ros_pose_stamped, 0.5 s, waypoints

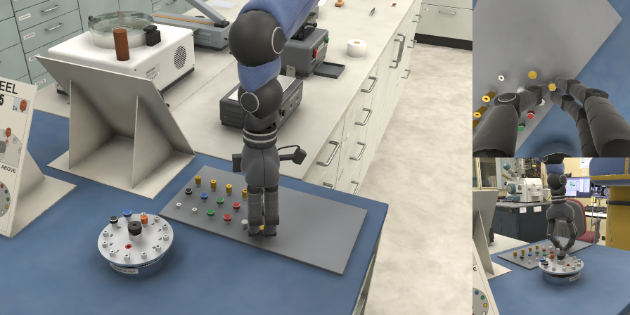R 679 -32 33, -4 8 -100, -42 90 9, 4, tips 0 -15 177, 15 15 179, -15 9 177. Base. Camera 490 667 659, 27 -79 -55, -95 -32 0
pose: {position: {x: 0.6792, y: -0.0317, z: 0.0332}, orientation: {x: 0.216, y: -0.975, z: -0.046, w: 0.011}}
gripper: {position: 0.0043}
thumb: {thumb_x: 0.0000, thumb_y: -0.0147, thumb_z: 0.1769}
index: {index_x: 0.0152, index_y: 0.0155, index_z: 0.1785}
middle: {middle_x: -0.0152, middle_y: 0.0089, middle_z: 0.1773}
base: {forward: 0.0000, left: 0.0000, turn_left: 0.000}

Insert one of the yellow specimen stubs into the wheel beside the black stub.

pose: {position: {x: 0.6788, y: -0.0310, z: 0.0429}, orientation: {x: 0.216, y: -0.975, z: -0.046, w: 0.011}}
gripper: {position: 0.0000}
thumb: {thumb_x: 0.0000, thumb_y: -0.0113, thumb_z: 0.1760}
index: {index_x: 0.0152, index_y: 0.0114, index_z: 0.1774}
middle: {middle_x: -0.0152, middle_y: 0.0083, middle_z: 0.1772}
